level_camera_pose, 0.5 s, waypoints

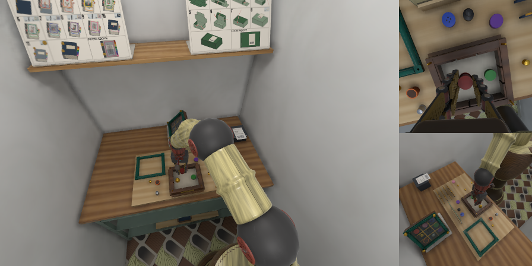R -104 890 498, 1 100 -1, 100 -1 -2, 28. Base. Camera 988, 0 74 67, 100 0 0
R474722375501600499600499498028 B500500500

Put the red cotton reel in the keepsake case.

R468726377500600499598500519023
